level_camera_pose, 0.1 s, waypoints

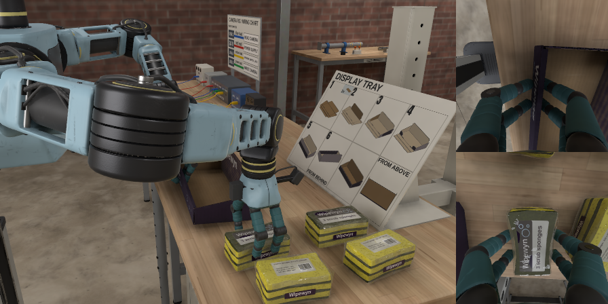R 51 419 640, 0 100 0, 39 0 -92, 56, tips 18 -36 131, 19 37 131, -19 37 131, -19 -37 131. L -134 436 954, 10 99 3, 95 -10 29, 7, tips 18 17 130, 19 -5 125, -19 -7 126, -19 16 129. Base. Camera 460, 0 36 93, 100 1 0
R513605410500600500539500408056t500500500i500500500m500500500r500500500 L467609488510599503595490529007t500500500i500500500m500500500r500500500 B500500500

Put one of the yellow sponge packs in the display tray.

R513605410500600500538500408039t500506499i500490500m500490500r500510500 L466601489510599504595490529066t500531501i500459505m500462505r500532501
